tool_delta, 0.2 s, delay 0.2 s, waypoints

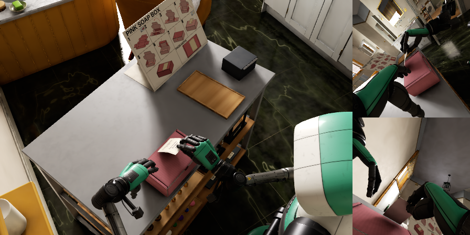R 9 1019 623, -73 37 57, -29 -93 23, 0, tips 15 40 124, 21 51 125, 4 52 125, -12 51 121, -28 49 109. L -118 1063 510, 10 96 26, -59 26 -76, 96, tips 15 13 123, 21 -106 124, 4 -106 126, -12 -106 121, -28 -104 102. Base. Camera 1904, -1 81 59, 100 1 0

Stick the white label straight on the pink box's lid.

R500477501501498501500t501507497i499494498m500497499r500500499l500500500 L499500500500500500500t500500500m500499499r500500500l500501500 B500500500
